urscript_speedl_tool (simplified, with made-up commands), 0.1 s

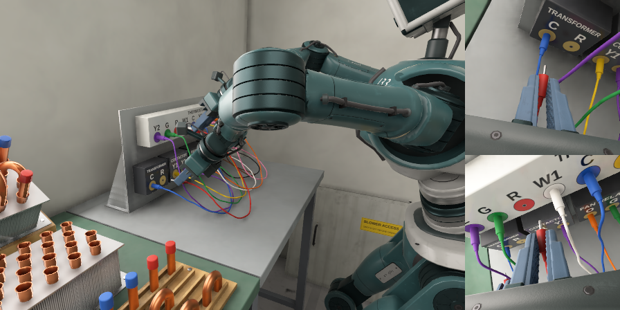R -97 183 852, -66 70 25, 52 19 83, 10. L -128 290 722, -61 70 37, 36 -18 92, 11. Base. Camera 1253, 1 30 96, 100 -2 0

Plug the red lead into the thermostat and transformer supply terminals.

right: speedl(in_tool([0.018, -0.022, 0.047, 0.20, 0.04, -0.10]), a=5)
right: rq_move(255)
left: speedl(in_tool([0.016, 0.075, 0.128, -0.19, -0.05, 0.16]), a=5)
left: rq_move(254)
set_base([0.000, 0.000, 0.00])
